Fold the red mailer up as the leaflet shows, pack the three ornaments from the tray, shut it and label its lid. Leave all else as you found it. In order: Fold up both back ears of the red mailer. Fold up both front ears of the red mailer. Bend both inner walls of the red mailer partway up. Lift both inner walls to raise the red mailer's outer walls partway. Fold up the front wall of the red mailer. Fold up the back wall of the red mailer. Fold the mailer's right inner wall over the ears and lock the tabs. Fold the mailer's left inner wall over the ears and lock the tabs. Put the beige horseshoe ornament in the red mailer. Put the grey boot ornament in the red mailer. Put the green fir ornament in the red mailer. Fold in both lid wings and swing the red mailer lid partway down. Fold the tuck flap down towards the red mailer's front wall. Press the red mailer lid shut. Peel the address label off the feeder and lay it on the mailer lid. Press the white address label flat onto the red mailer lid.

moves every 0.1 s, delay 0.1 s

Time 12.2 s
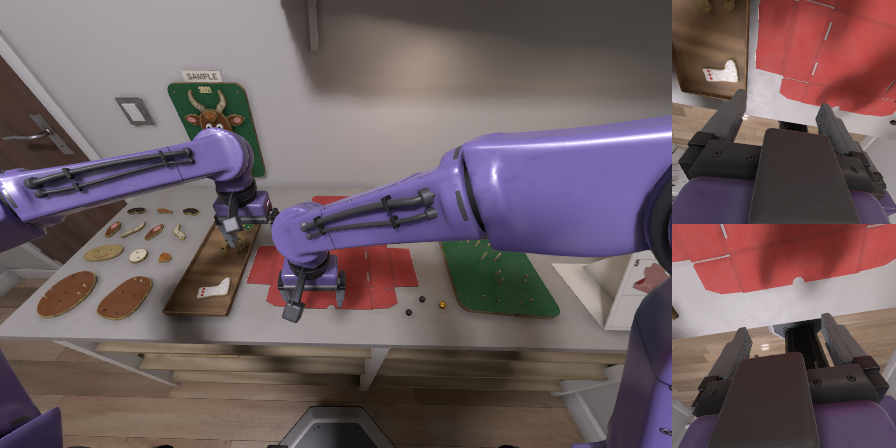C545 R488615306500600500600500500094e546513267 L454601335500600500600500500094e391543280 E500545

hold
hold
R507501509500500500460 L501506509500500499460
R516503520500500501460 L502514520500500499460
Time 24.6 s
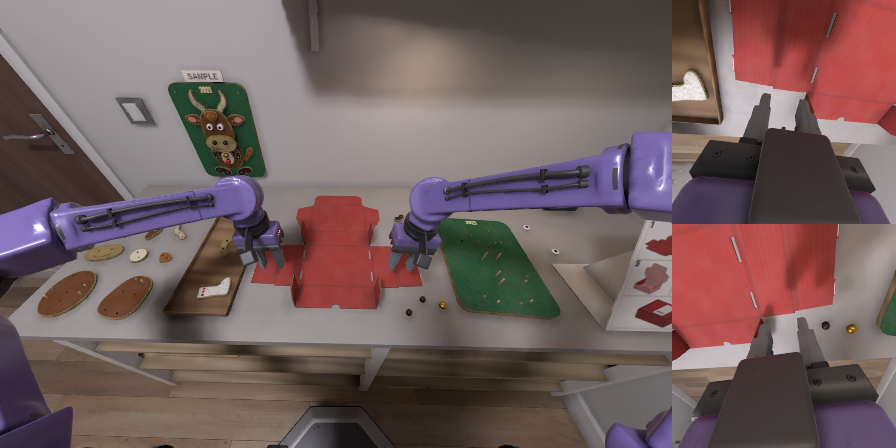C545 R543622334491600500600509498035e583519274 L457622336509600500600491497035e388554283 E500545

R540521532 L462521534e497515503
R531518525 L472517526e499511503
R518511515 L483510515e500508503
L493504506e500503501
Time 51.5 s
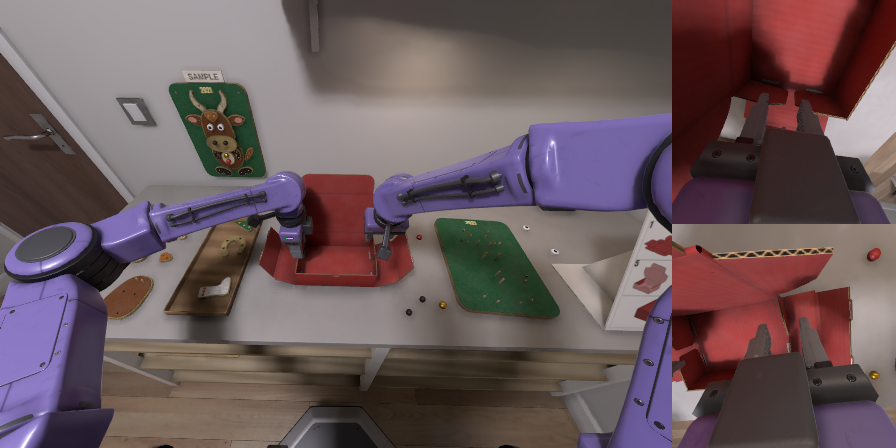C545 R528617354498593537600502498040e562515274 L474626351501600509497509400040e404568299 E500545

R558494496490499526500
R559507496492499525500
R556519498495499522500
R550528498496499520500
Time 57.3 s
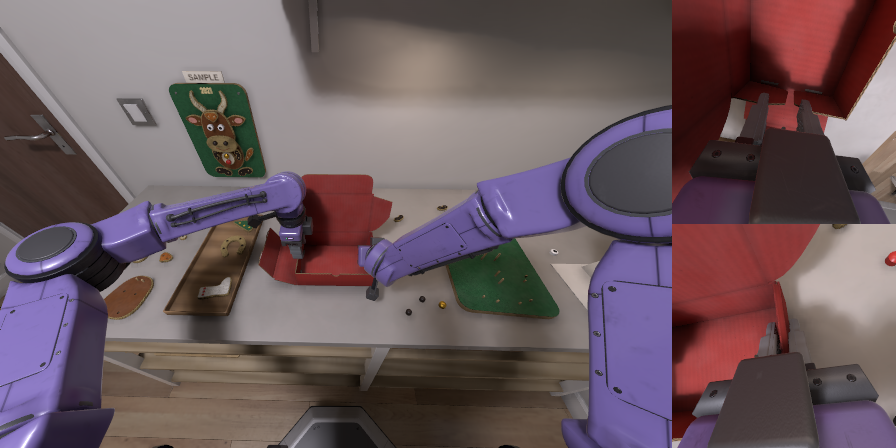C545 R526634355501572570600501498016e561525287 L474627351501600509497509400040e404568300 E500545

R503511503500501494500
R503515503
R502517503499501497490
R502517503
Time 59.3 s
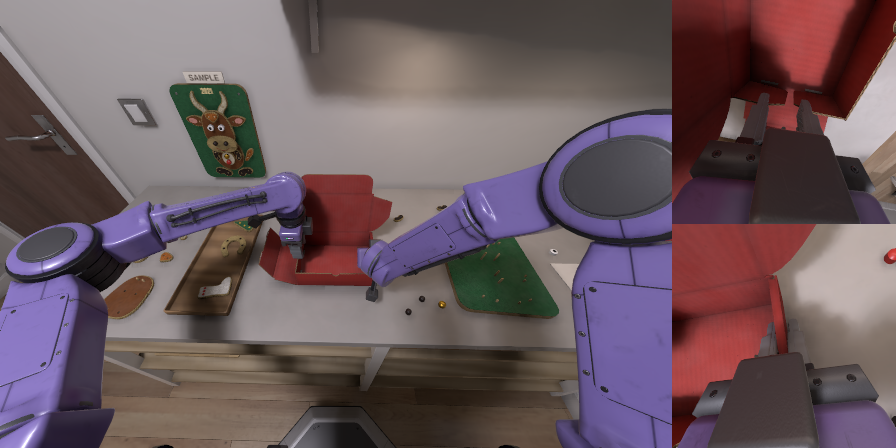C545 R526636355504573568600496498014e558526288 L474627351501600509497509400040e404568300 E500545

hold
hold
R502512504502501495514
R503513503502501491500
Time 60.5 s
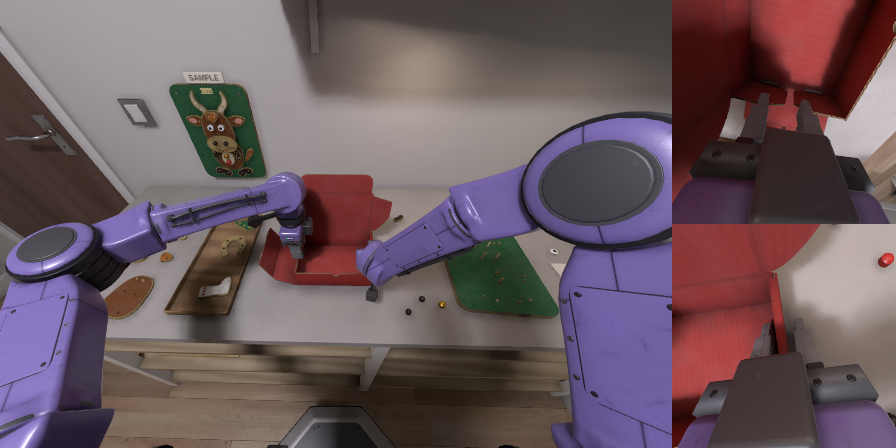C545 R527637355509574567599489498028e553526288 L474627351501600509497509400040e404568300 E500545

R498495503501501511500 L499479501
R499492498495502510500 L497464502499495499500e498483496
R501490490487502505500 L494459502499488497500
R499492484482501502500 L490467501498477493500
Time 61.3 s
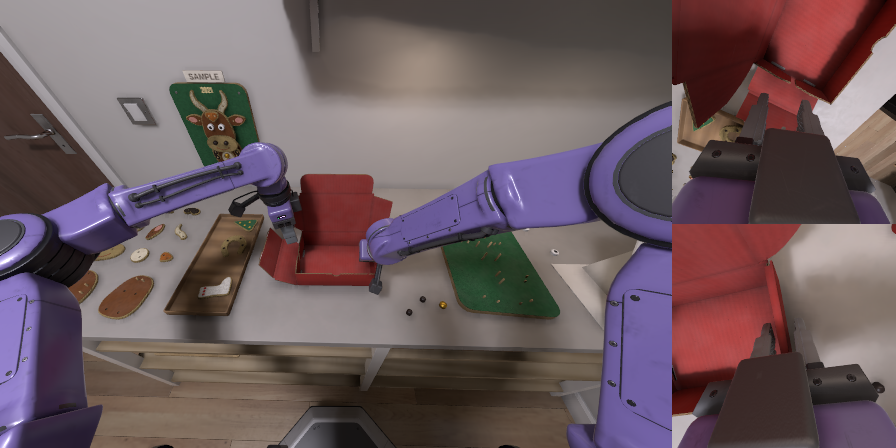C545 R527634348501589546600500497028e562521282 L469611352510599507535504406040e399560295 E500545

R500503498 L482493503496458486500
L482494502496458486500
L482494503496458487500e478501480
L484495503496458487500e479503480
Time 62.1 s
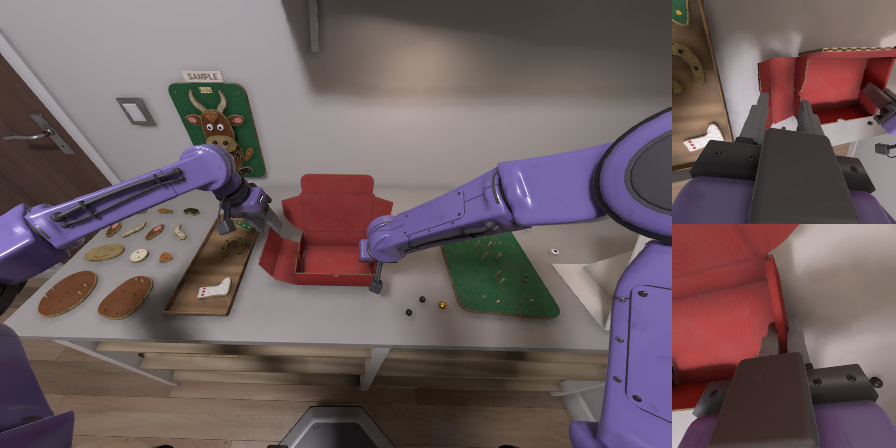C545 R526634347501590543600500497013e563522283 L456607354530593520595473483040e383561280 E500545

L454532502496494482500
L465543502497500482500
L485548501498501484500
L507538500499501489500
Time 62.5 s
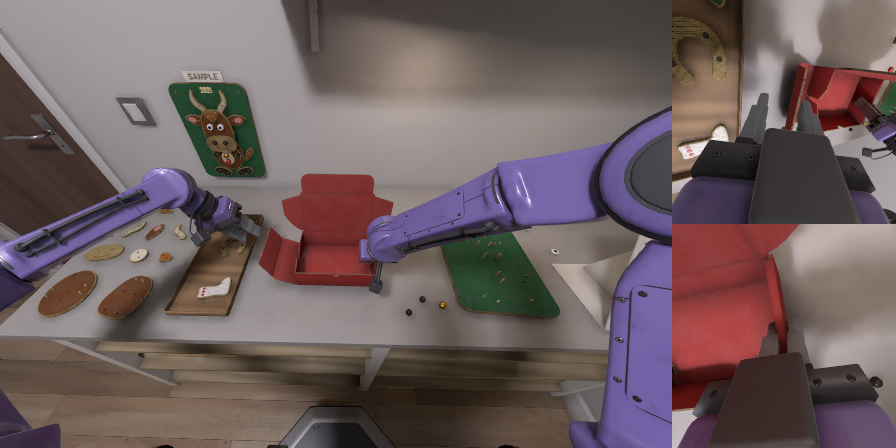C545 R526634347501590543600500497013e563522283 L441617354548585520587451497040e374570270 E500545

L520521500500500494500
L519507500500500498500
L510502500
hold
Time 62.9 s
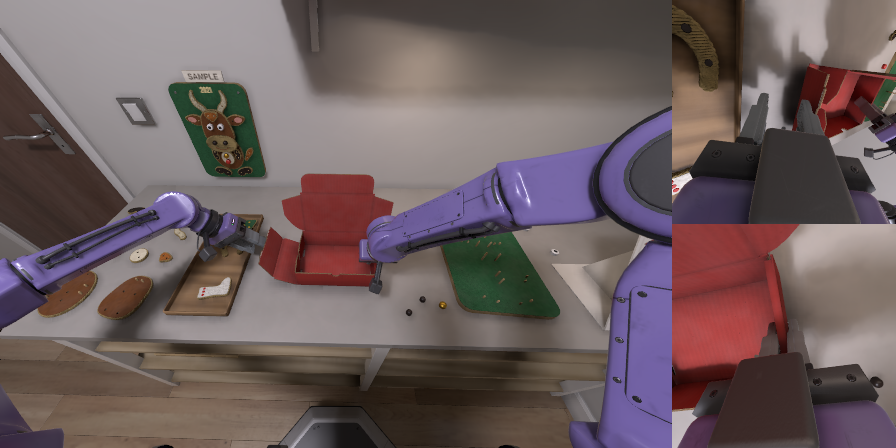C545 R526634347501590543600500497013e563522283 L445627354557580519582443497040e374573270 E500545

hold
hold
hold
L500500500
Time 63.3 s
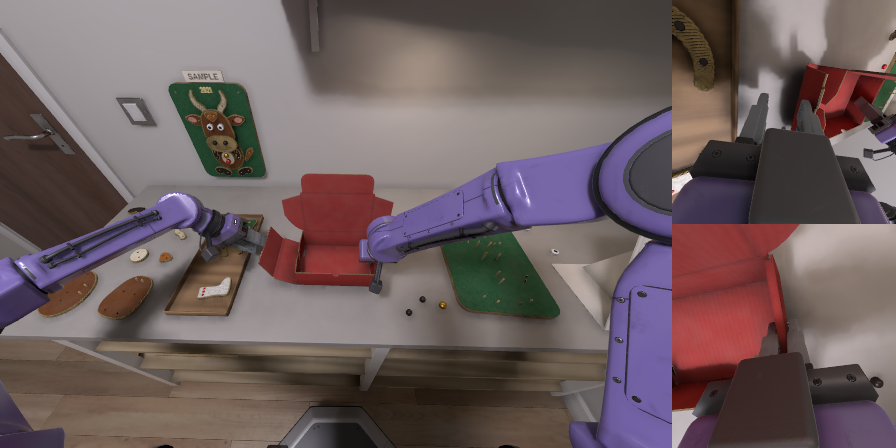C545 R526634347501590543600500497013e563522283 L445627354557580519582443497040e375573271 E500545

L500499498
hold
hold
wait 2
L507494503500500499510
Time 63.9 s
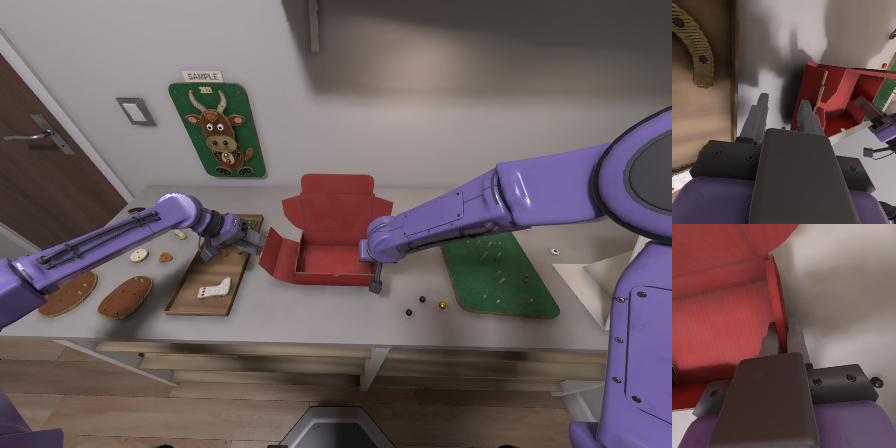C545 R526634347501590543600500497013e563521283 L445627354557580519582443497040e374573270 E500545

L516489505500500497526e505501509
Re499501501 L531485504500500492500e506502511
L543488501499500488508e507504512
L551495499499500487500e509505515
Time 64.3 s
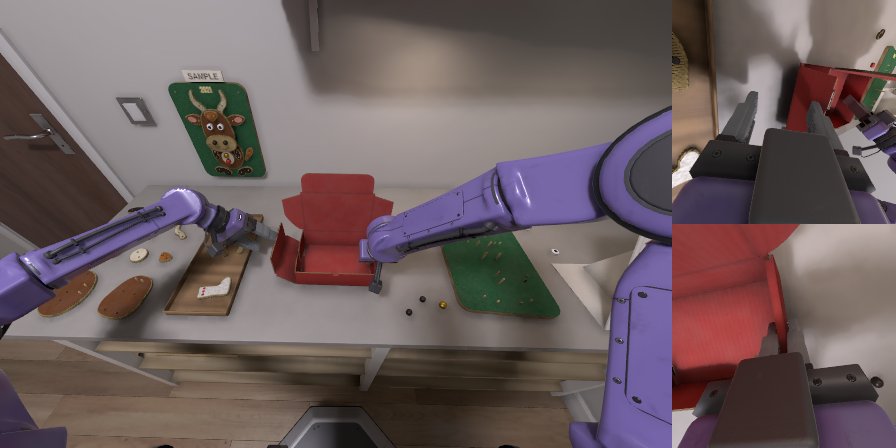C545 R526634347501590543600500497013e563521283 L452623355561577519578438497074e375573272 E500545

L553503499500500489490e512508519
L550509499500500496500e515501521
L544511499500500505484e519495525
L534511499500500517500e525481528
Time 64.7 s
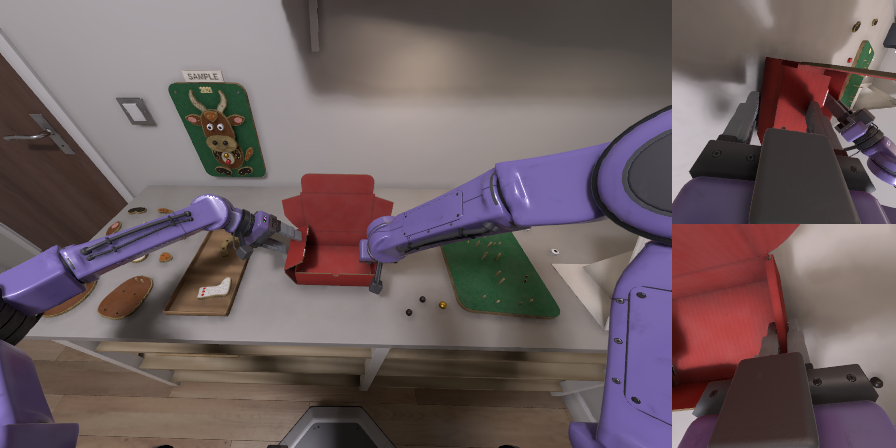C545 R526634347501590543600500497013e562521283 L471624354569570519572430498057e380575279 E500545

L523509499501500526492
L510510500502500535500
L502511500502500540490
L497512501505499540500e548462525
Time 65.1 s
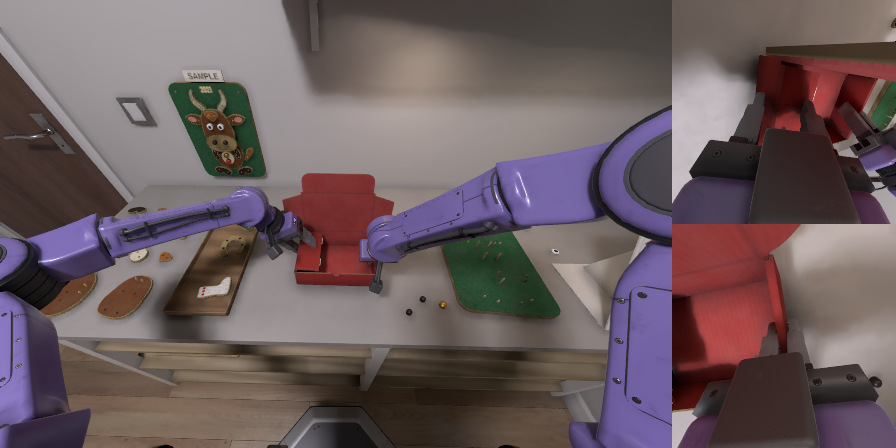C545 R527634347502590543600499497013e563521283 L478627354547586519588452497049e390565289 E500545

L496512501509498535490e543470519
L493512503515498524500e526481509
L493513504519498513492e511489502
L492511505523499505500e498496497
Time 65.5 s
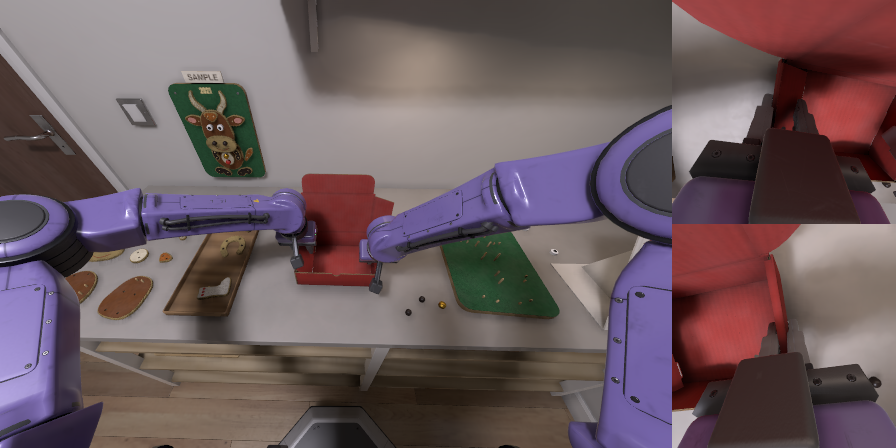C545 R526634347502590543600500497013e562521283 L476631355503594533600498496025e405553297 E500545

L493510506525499501490e492501496
L493510507527500500492e492506498
L495510506525500499500
L496508505517500500500
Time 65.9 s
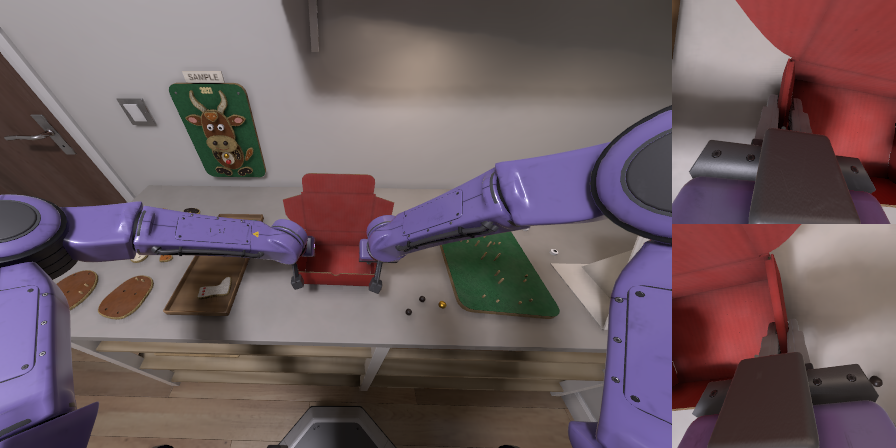C545 R526634348501590543600500496013e563522284 L475633357502579561600500496018e404552295 E500545

L497505503508499500500
hold
hold
hold
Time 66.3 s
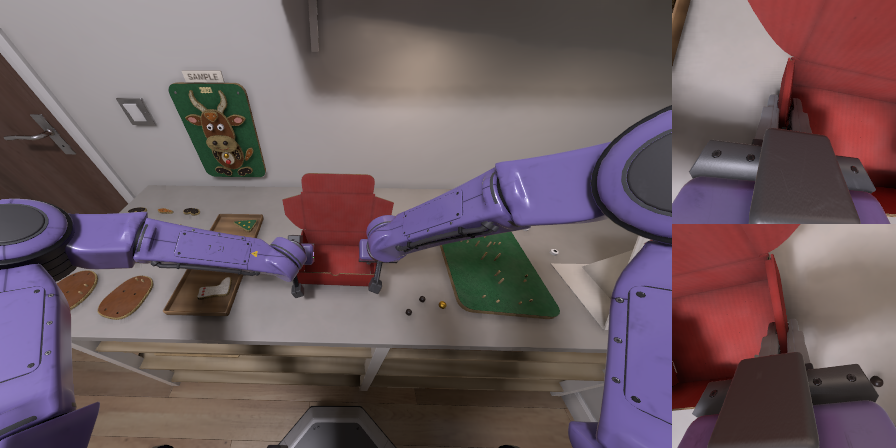C545 R526634347501590543600500496013e563522283 L475633357503572570600499496018e403554295 E500545

hold
hold
L496507502500499504493
L496510502500500506500
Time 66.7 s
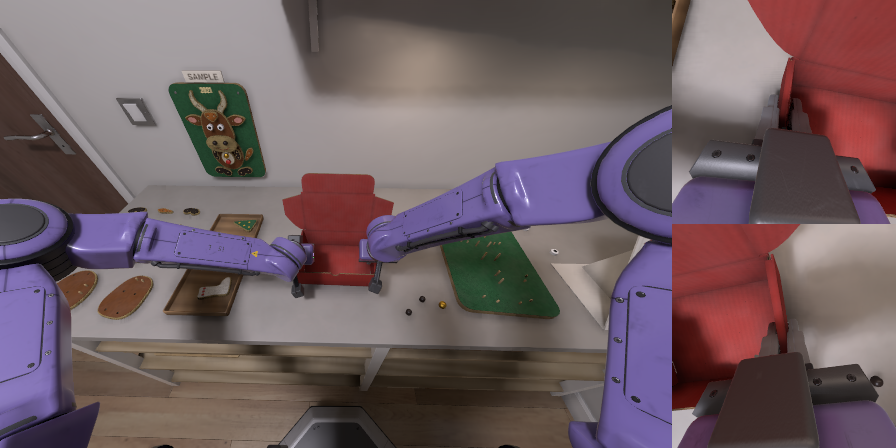C545 R526634347501590543600500496013e563522283 L475633357503572570600499496017e403554295 E500545

L496513502500500506500
L497517502499499504493
L497519502499499502493
L497520502499498502493
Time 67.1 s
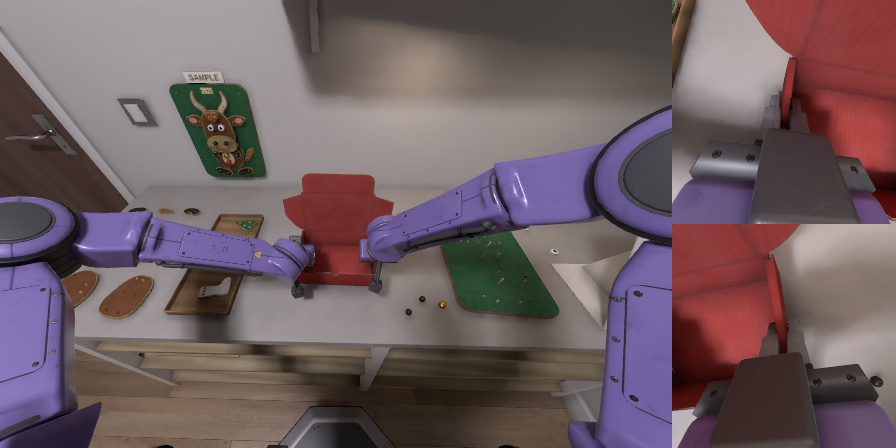C545 R526634348501590543600500496013e563522284 L474634357501571570600504496014e404554297 E500545

L497520502499498502493
L498520502498498503494
hold
hold
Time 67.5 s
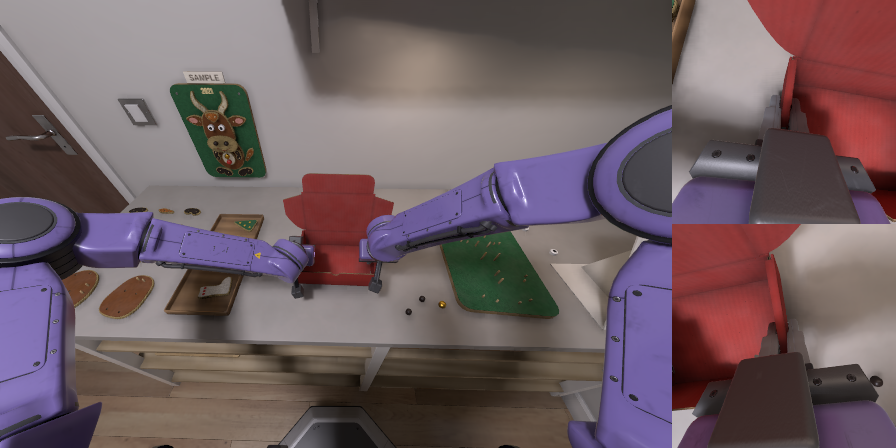C545 R526634348501590543600500496013e563522285 L474634358501571571600503496013e404554297 E500545

hold
hold
hold
L498518502499499503506
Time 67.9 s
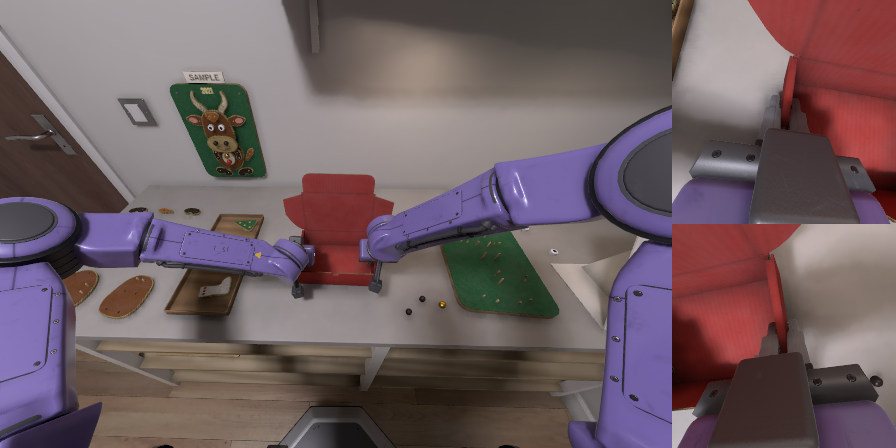C545 R526634348502590543600500496013e563522284 L474634358501571570600503496013e405554297 E500545

L498517502
L498515502499498502506
hold
hold
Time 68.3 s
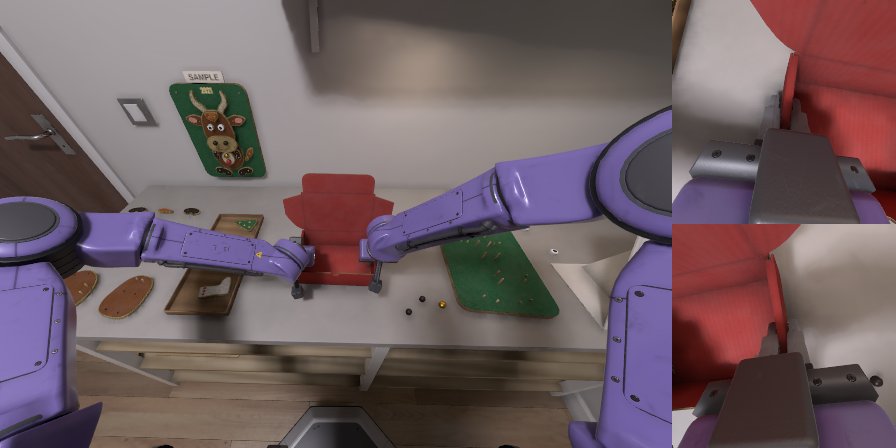C545 R526634348501591542600500496013e563522284 L474635357500572569600504496014e405554297 E500545

L498512503501499502500
hold
hold
hold
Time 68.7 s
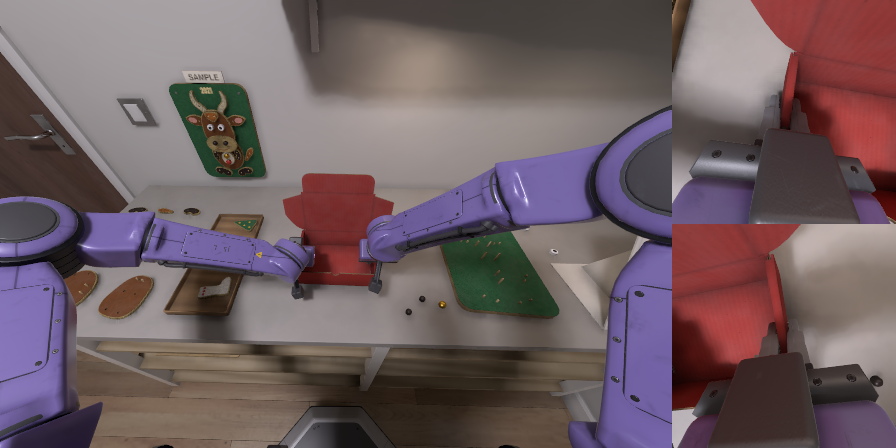C545 R526634348501591542600500496013e563522284 L474636357500572569600504496014e405554297 E500545

L497513503501499505514
L496513503501499509500
L496512503
hold
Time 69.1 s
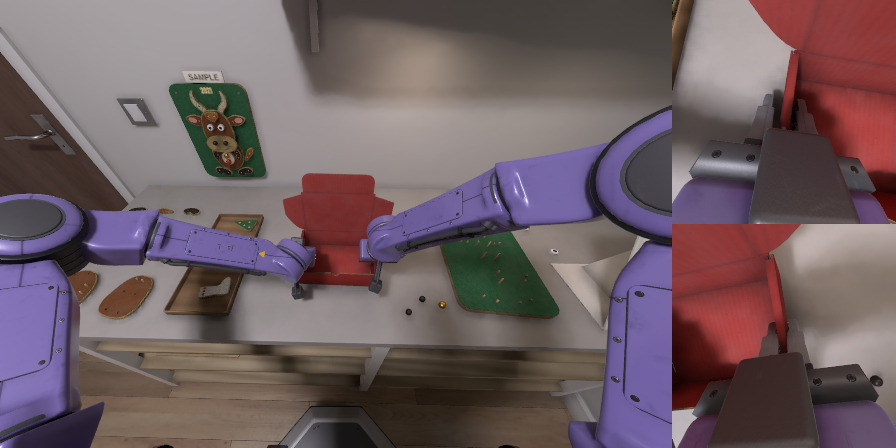C545 R526634348501591542600500496013e563522284 L474636357496573568599509496028e406554298 E500545

L498511503503499502500
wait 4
L498514504
L498516504
hold
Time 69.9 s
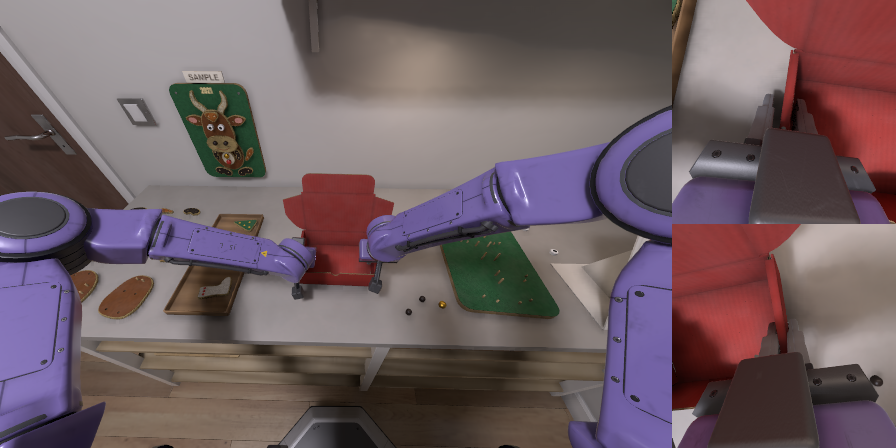C545 R526634348501591542600500496013e563522284 L473636357495573568599511495028e408553298 E500545

L498516504
hold
hold
L500508504504498498496
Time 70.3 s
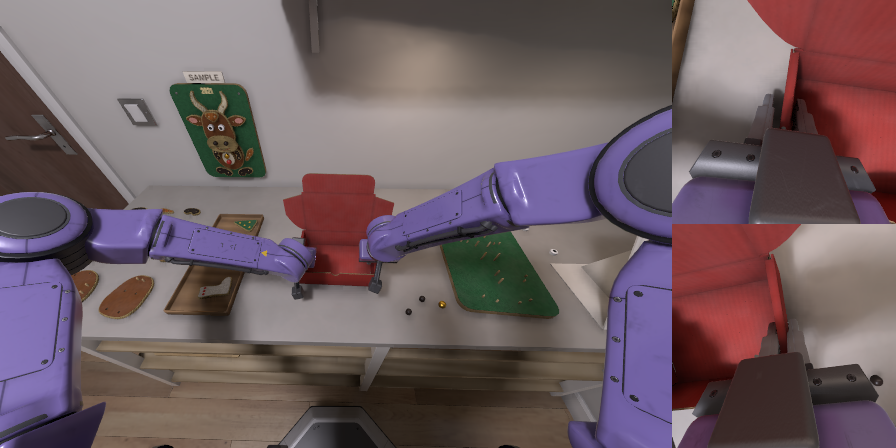C545 R526634348502591542600500496013e563522284 L473637357496574567599511495028e408553298 E500545

L501501504504498495500
L500496504504498495500
L499494504504498498476
L499495504
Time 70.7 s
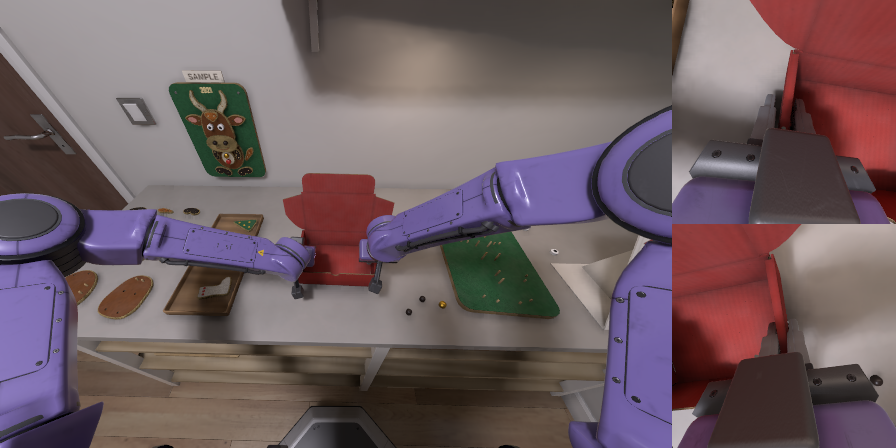C545 R526634347502591542600500496013e563521283 L474636356499574567600505496024e406553297 E500545

hold
hold
hold
hold
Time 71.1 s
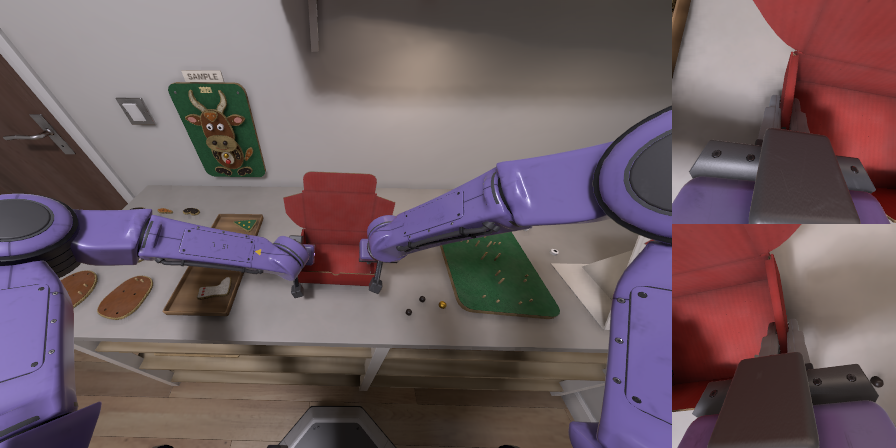C545 R526634347501590543600501496013e563521283 L474634357500573568600504496013e405553296 E500545

L498506502503499503506e503507504
L498512502
L498516502
L498516502502498503506
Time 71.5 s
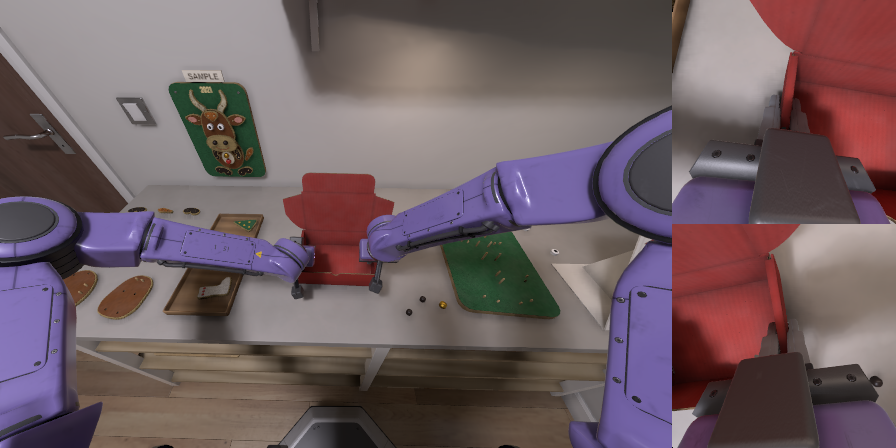C545 R527634347502591543600500496013e563522283 L474635357500573569600504495014e405554296 E500545

L498517502
L498517502501498503506
L499516502501499502500
hold
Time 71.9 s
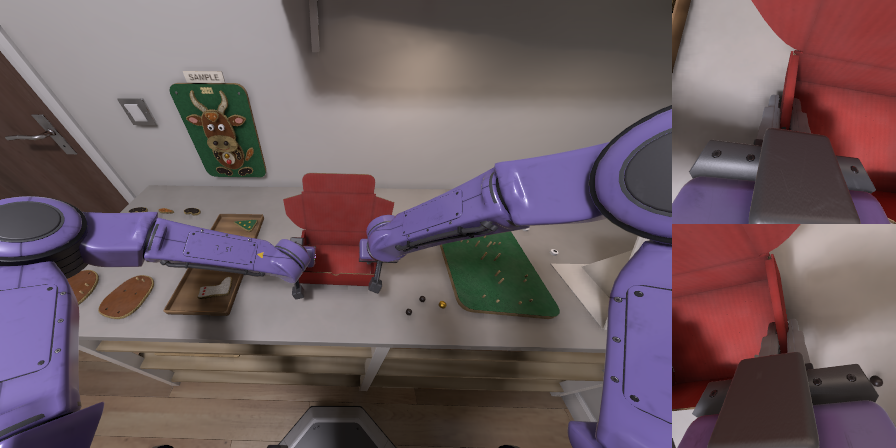C545 R527634348502590543600500496013e563522284 L474636357499572569600505495015e406555298 E500545

hold
L498515503502499505513
L497515503502499508500
L496513503
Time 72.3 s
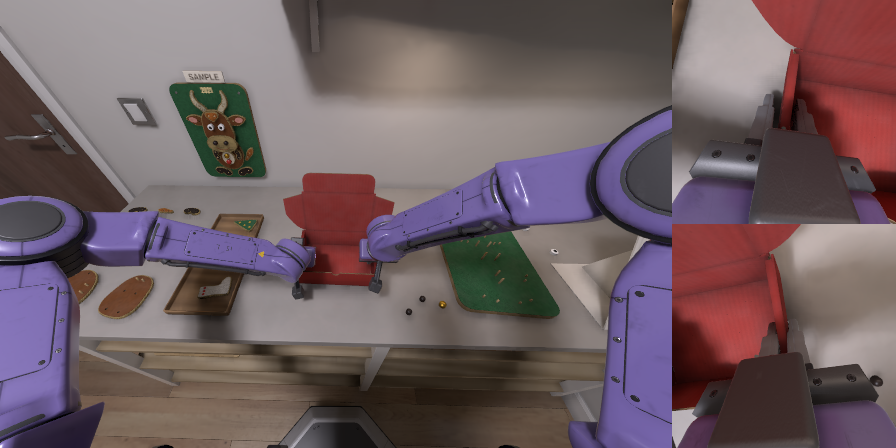C545 R527634348502591542600500496013e563522284 L474637357498573568600507495028e406554298 E500545

L497512503503498504500
hold
hold
L500502503502498495512
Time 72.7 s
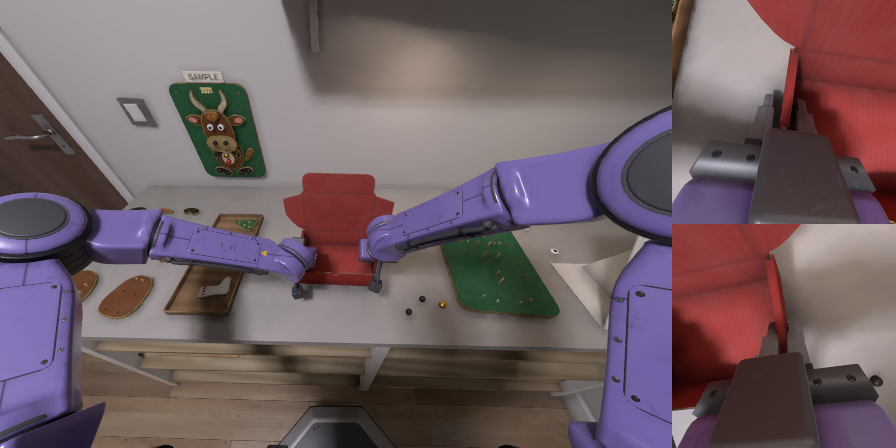C545 R526634348502591542600500496013e563522284 L474637357496574568599511495028e407554298 E500545

L500490502500498489500
L500477497495497490500
L499465490489498495500e487480484
L498456479483499500500e489475482
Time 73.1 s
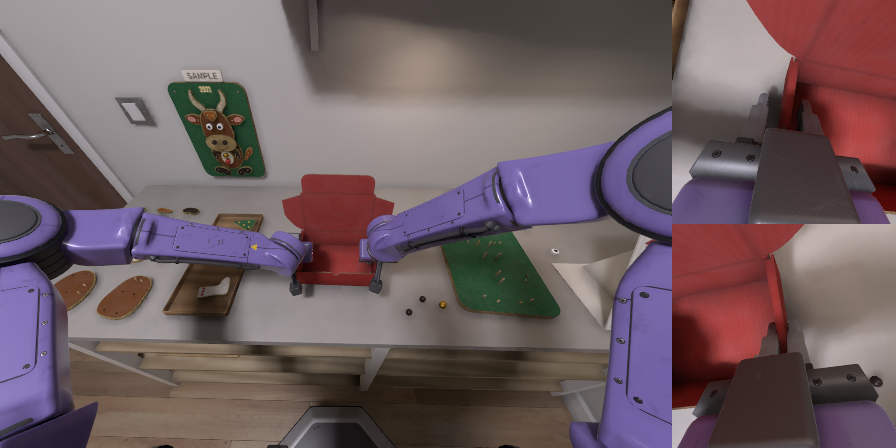C545 R526634347501591542600500497013e563521282 L474632355502577564600500497040e403552294 E500545

L494453473480500501500
L477463480480500501500
L459478491481500500500
L445490501482500500500e468511478
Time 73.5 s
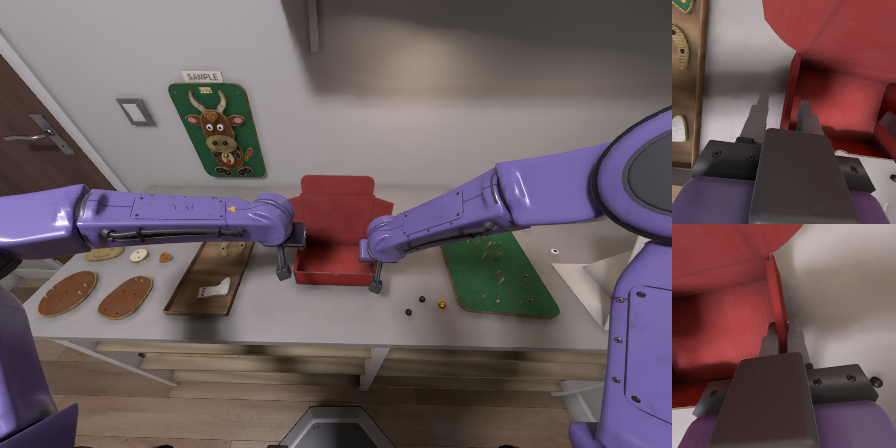C545 R526634347501590543600500497013e562522283 L469617348501590544600501497040e398544287 E500545

L441494504483500500500e470515480
L441496507484499500500e478514485
L442499510484498500500e484511489
L443503515486496500500e490511495
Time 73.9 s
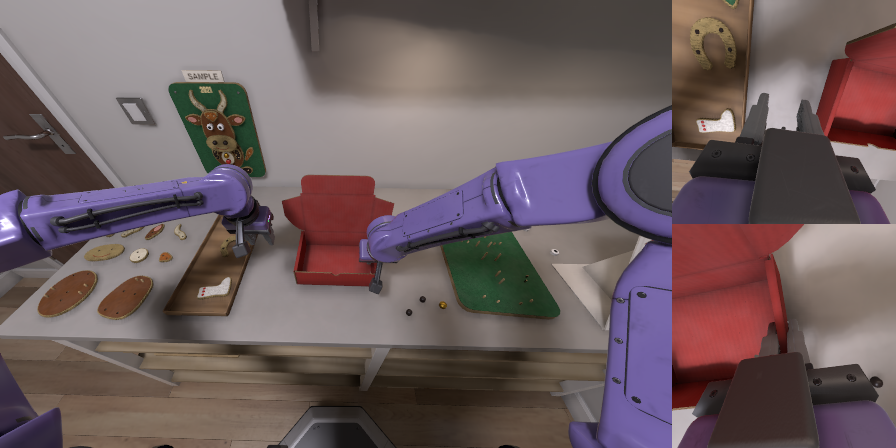C545 R526634347501590543600500497013e563521283 L448614349501597525600500498040e388548280 E500545

L444507519488494500500e495510500
L445509522490493500500e499509504
L446510523491493500500e502509508
L448513523491493500500e505511512
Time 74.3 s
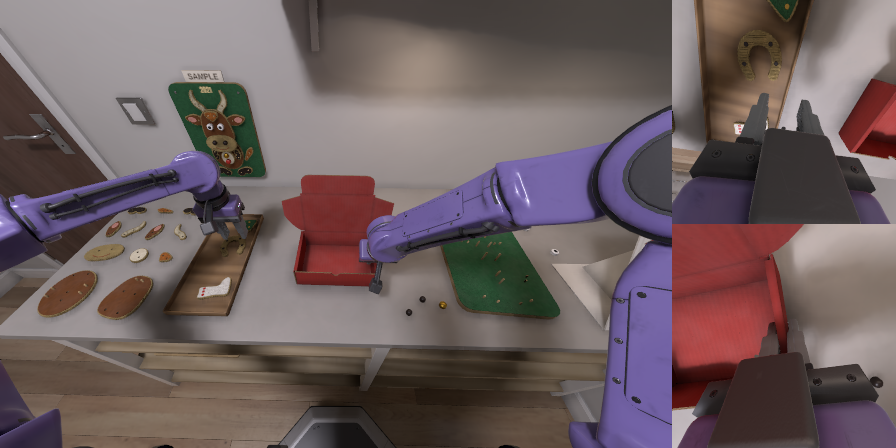C545 R526634347501590543600500497013e563521283 L430616355501599512600499504040e385552279 E500545

L452516522491493500500
L465521516494495500500
L481523509497497501500
L494517503
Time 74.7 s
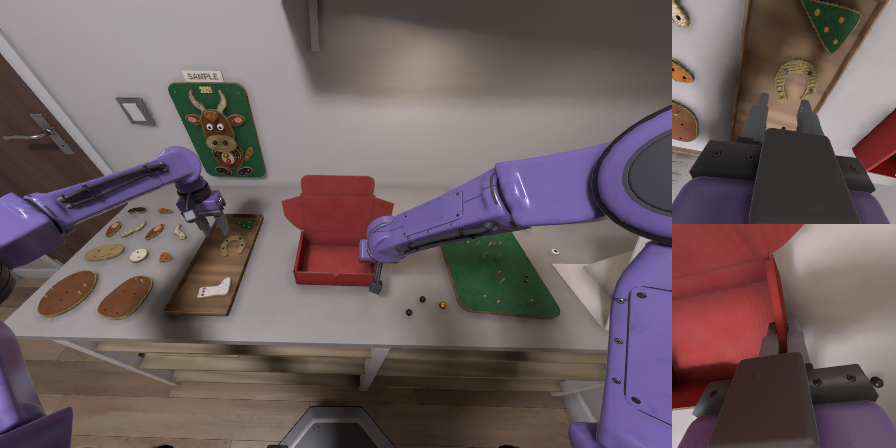C545 R526634347501590543600500497013e562521282 L413622363501600501599499512040e387556283 E500545

hold
hold
L500501500
hold
hold
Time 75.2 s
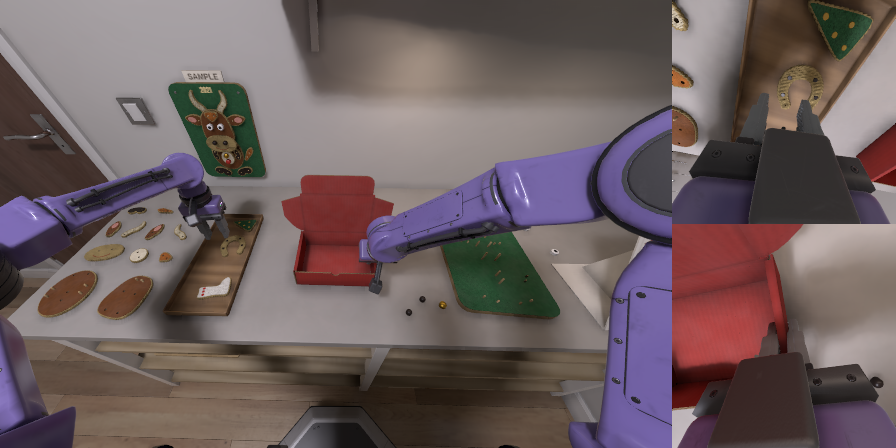C545 R526634347501590543600500497013e562521283 L411626364500600500599500513040e388557284 E500545

hold
L500518501500501500497
L500535502500502500500
L499539502e500517506
L500528502
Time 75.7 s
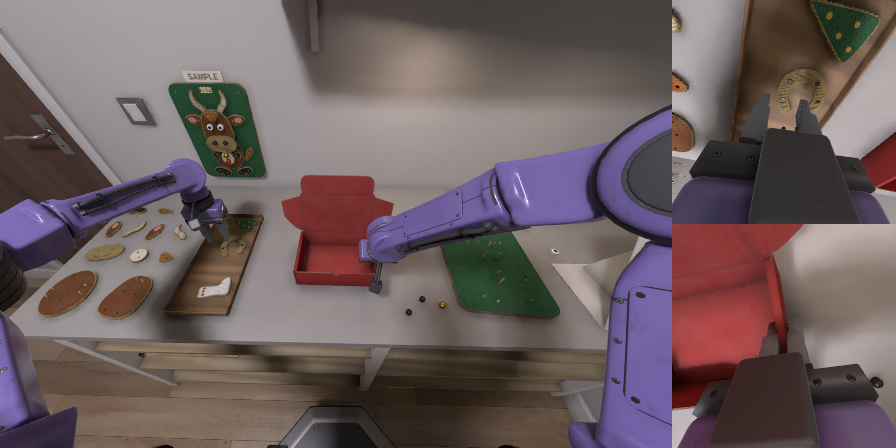C545 R526634347501590543600500497013e562521283 L411632364500600500599500512037e388559285 E500545

L500515501
L500509500
hold
L500502500
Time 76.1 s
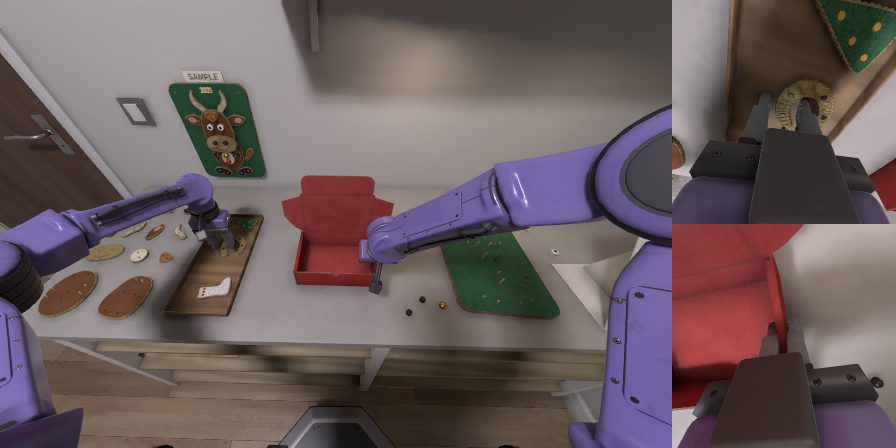C545 R526634347501590543600500497013e562521283 L411640364500600500599500511037e388563287 E500545

hold
L500500501500500500496
hold
L500500501500500500496
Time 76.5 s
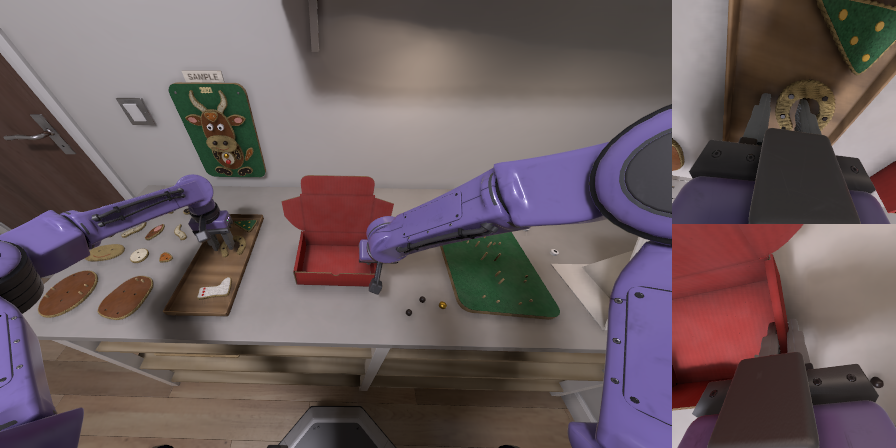C545 R526634347501590543600500497013e562521283 L411640364500600500599500511033e388563287 E500545

hold
L500501500500500500496
hold
L500500500500500500496
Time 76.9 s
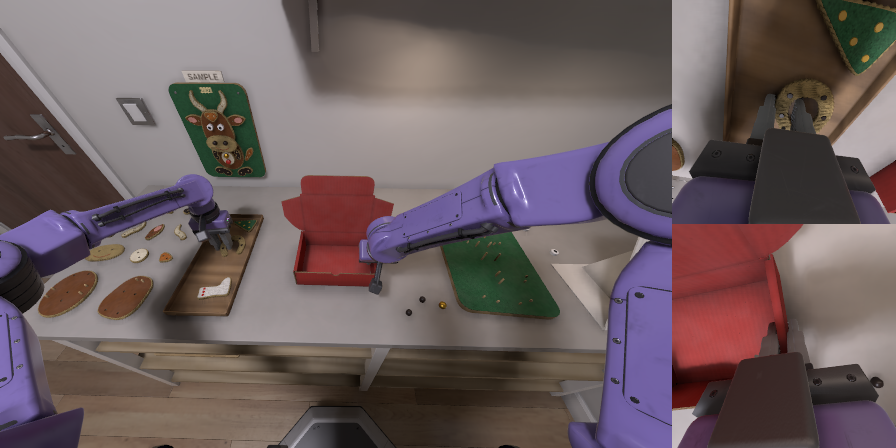C545 R526634347501590543600500497013e562521283 L411640364500600500599500511025e388563287 E500545

hold
L500500500500500500496
hold
L500500501500500500496
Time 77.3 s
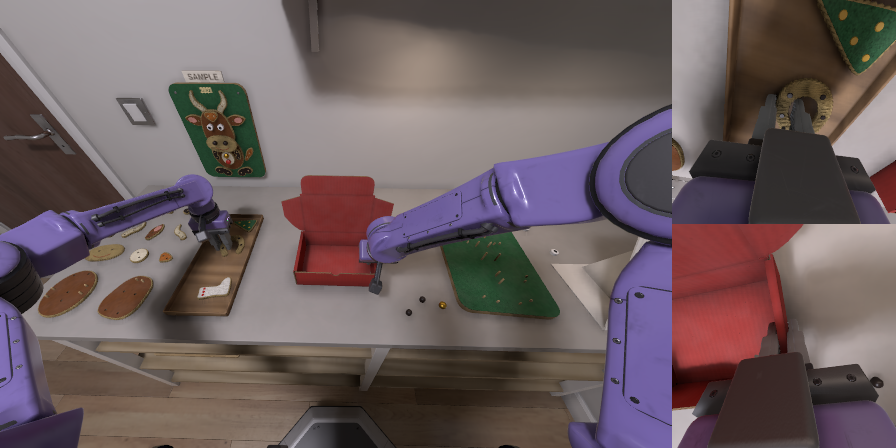C545 R526634347501590543600500497013e562521283 L411640364500600500599500511022e388563286 E500545

L501500501
hold
L501501500500500500496
L500499500
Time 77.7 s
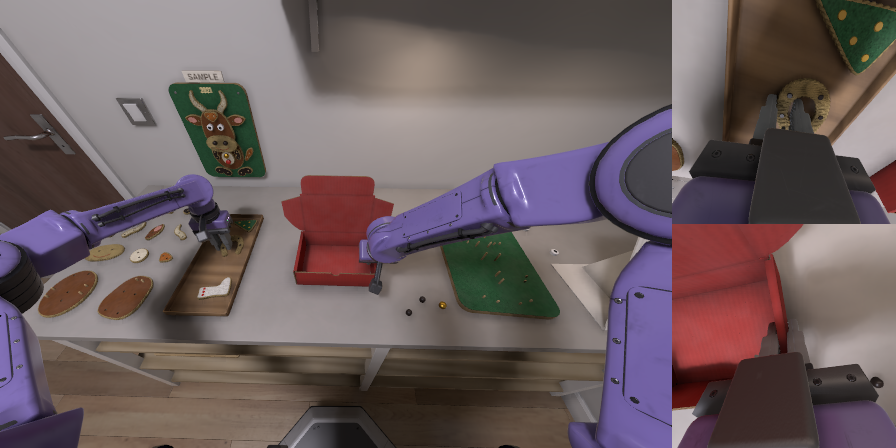C545 R526634347501590543600500497013e562521283 L411640364500600500599500511021e388563287 E500545

L500488500
L500475500
L504460499500500500506
L511453496e500482493
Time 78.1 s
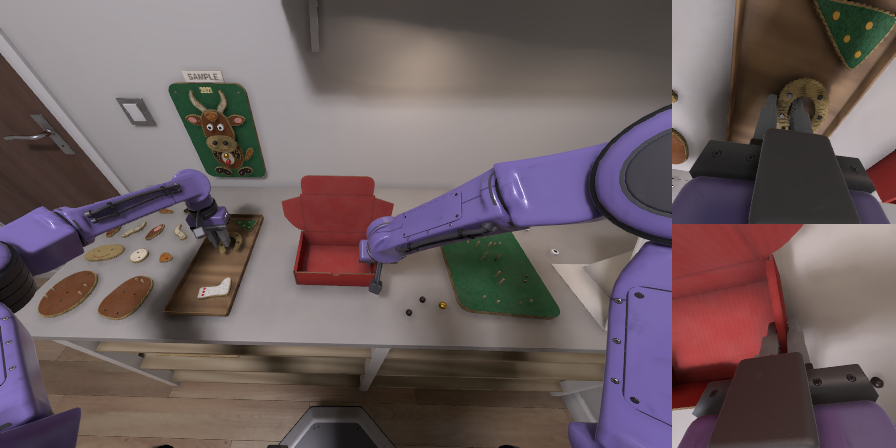C545 R526634347501590543600500497013e562521283 L411636364500600501599500511020e388561286 E500545

L526458489499503500500e500484493
L540469482499505500500
L550482478499507500500
L554488476499507500500
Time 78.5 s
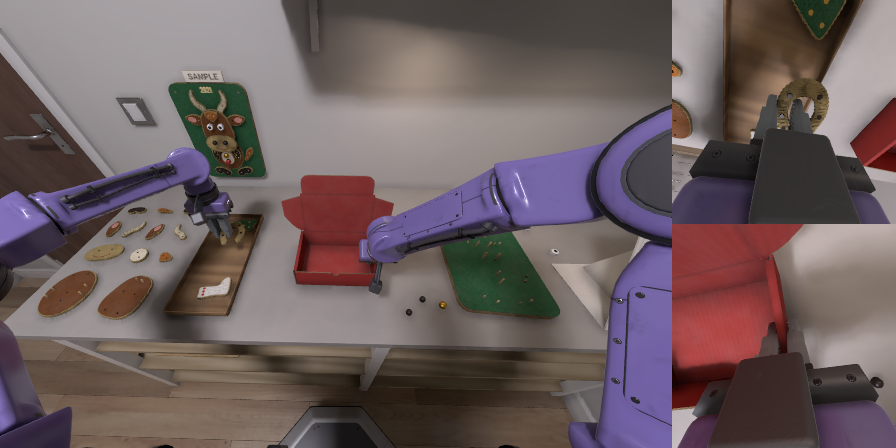C545 R526634347501590543600500497013e562521283 L421620359500600501600500507020e388555283 E500545

L555492476499507500500
L556493477500506499500e512489506
L557495482500505499500e517491511
L559497488e524491516
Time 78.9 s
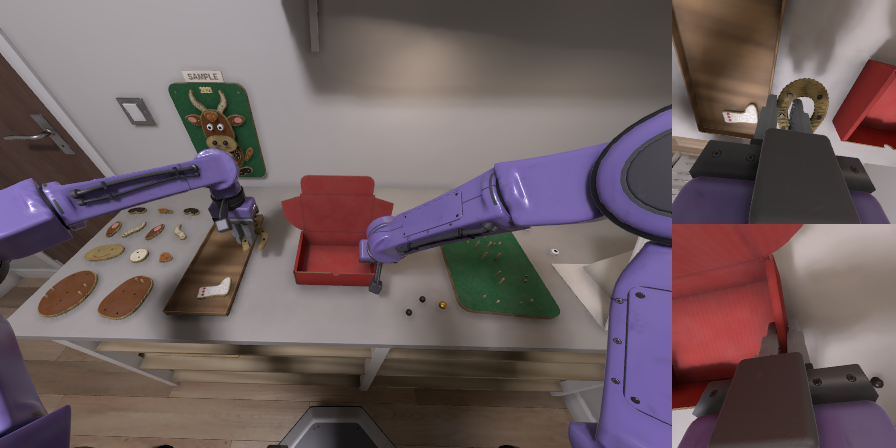C545 R526634347501590543600500497013e562521283 L441617351500600501600500499020e391549284 E500545

L560499494e532490520
L561499499e537492522
L560500502e541494522
L560501503e543496521
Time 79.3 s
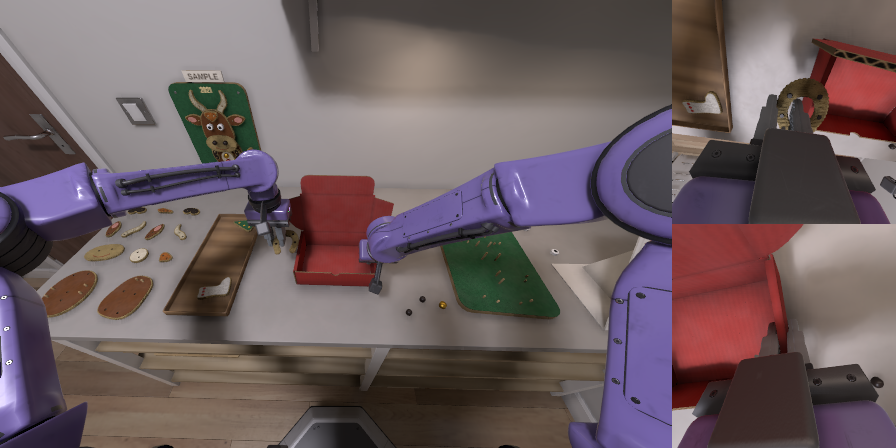C545 R526634347501590543600500497013e562521283 L463616348500600500600501497020e402546291 E500545

L560502503e545498519
L559505503e545502518
L550520503e540510517
L537536504e532517516
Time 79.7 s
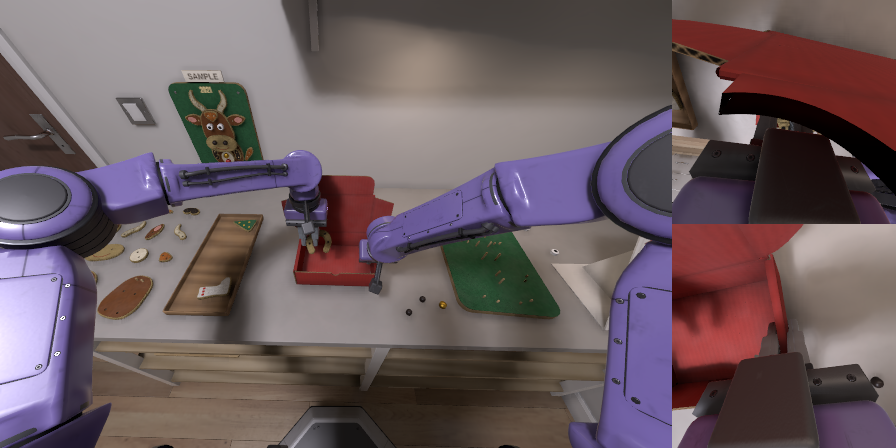C545 R526634347501590543600500497013e562521283 L485617349500600500600500497020e418545298 E500545

L520551505e520525515
L508554506e511526512
L501544504e503522508
L499527503
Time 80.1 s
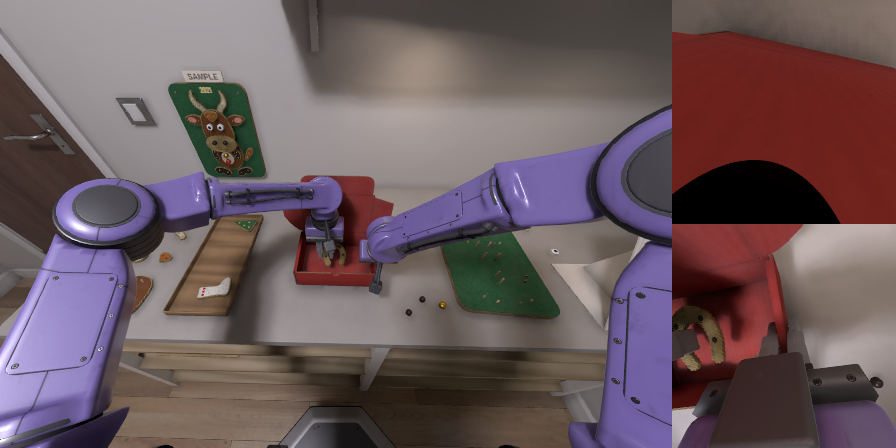C545 R526634347501590543600500497013e562521283 L493634350500600500600500497020e428552303 E500545

L499513501
L499507501500501500514
hold
hold
